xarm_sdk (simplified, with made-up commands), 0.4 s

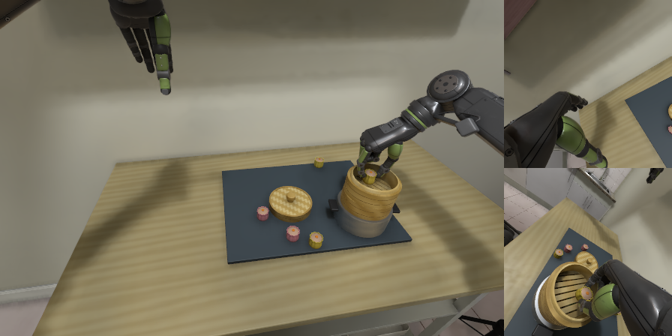R 476 -424 150, -1 0 -100, 31 95 0, 11, tips 15 28 124, 15 65 125, 6 45 63, -10 43 56, -22 42 51. L 566 5 388, 0 0 -100, -100 0 0, 96, tips 15 12 123, 21 -106 124, 4 -106 125, -13 -107 122, -28 -104 102. Base. Camera 107 -26 518, 77 -21 -61, -26 -96 0
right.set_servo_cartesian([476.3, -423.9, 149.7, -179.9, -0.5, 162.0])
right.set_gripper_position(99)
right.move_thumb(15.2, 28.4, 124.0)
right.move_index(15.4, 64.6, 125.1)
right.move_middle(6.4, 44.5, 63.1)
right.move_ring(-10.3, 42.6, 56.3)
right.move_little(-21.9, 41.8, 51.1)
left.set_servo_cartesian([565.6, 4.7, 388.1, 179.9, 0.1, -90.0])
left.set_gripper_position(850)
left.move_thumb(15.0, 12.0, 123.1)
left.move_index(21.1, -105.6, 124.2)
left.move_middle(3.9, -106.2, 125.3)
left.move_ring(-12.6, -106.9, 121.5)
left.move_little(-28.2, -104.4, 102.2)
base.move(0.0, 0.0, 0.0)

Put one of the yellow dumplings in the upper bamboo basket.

right.set_servo_cartesian([476.4, -424.5, 148.0, -179.9, -0.5, 162.1])
right.set_gripper_position(202)
right.move_thumb(15.1, 18.6, 124.0)
right.move_index(15.0, 74.2, 125.1)
right.move_middle(6.4, 43.5, 68.1)
right.move_ring(-10.2, 41.6, 59.4)
right.move_little(-21.9, 39.7, 55.1)
left.set_servo_cartesian([565.6, 4.8, 388.0, 179.9, 0.1, -90.0])
base.move(-0.1, 0.1, 0.0)
